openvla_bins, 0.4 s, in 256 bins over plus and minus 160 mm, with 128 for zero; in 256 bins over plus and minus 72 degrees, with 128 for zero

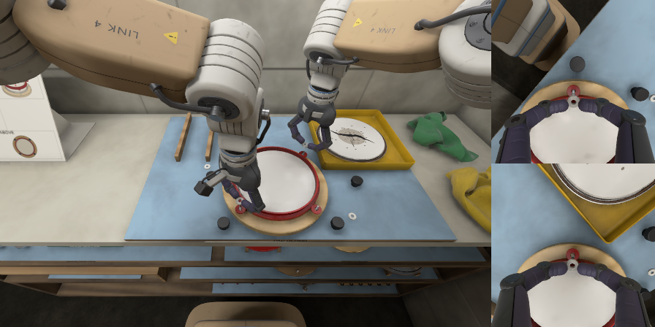R 164 -48 573, 0 66 75, 70 54 -47, 12, tips 0 -15 130, 0 13 131. L -11 83 459, 0 66 75, -71 -53 47, 12, tips 0 15 130, 0 -14 130. Base. Head 0 49. Camera 484, 0 -66 -75

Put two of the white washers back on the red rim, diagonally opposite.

128 137 137 128 128 128 0 128 128 128 128 128 128 129 136 137 128 128 128 0 128 128 128 128 128 128 128 128 128 128 128
